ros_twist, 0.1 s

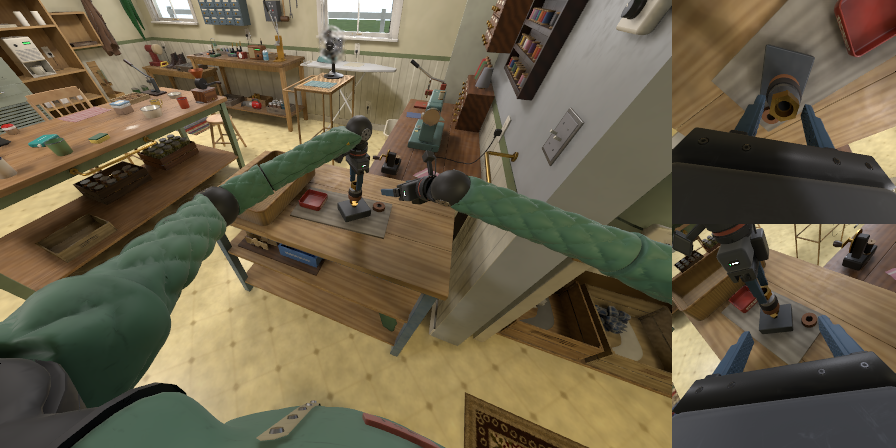R 770 -110 1044, 70 47 -54, 56 -83 0, 91. L 888 30 970, 0 -1 -100, 88 47 0, 51. Base. Camera 146 8 1487, 69 10 -71, 13 -99 0

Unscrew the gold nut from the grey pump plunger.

right_twist: {linear: {x: 0.000, y: 0.000, z: 0.000}, angular: {x: 0.00, y: 0.00, z: 0.00}}
right_gripper: {position: 0.091}
left_twist: {linear: {x: 0.001, y: -0.002, z: -0.003}, angular: {x: 0.00, y: -0.01, z: -0.14}}
left_gripper: {position: 0.051}
cmd_vel: {linear: {x: 0.000, y: 0.000}, angular: {z: 0.00}}
